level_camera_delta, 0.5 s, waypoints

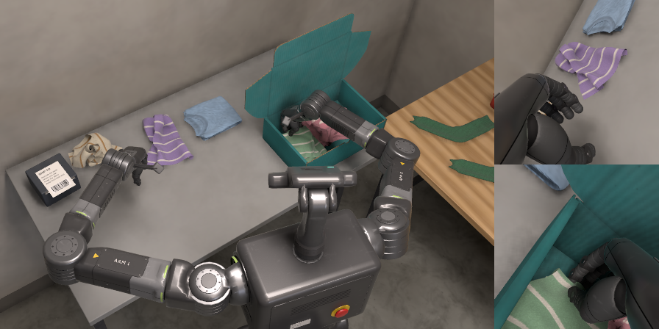R 198 1526 1276, 8 99 -11, -57 13 81, 0, tips 15 47 120, 23 57 126, 5 55 126, -13 49 122, -28 50 109. L -271 1432 1029, 0 100 4, -9 4 -99, 42, tips 15 -19 125, 21 -75 125, 4 -75 125, -13 -76 122, -27 -77 110. Base. Camera 1560, 3 80 60, 100 -3 0

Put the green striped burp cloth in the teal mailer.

R502504500516500511533t500476504i497514499m499515499r500520500l500522500 L501500500500501501501t500500499i500499500m500500500r500500500l499500500 B500500500
